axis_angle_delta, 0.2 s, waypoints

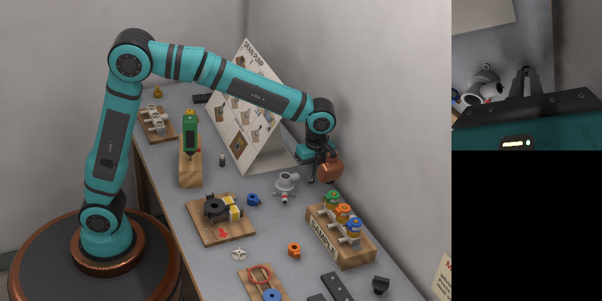R 482 -526 27, 0 0 -100, 89 -45 0, 13. Camera -685 -1194 1112, 60 53 -60, 67 -74 2

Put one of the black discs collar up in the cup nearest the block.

position: -0.5 0.4 5.0; rotation: 0.06 -0.08 -1.00 2.3; gripper: 0.0
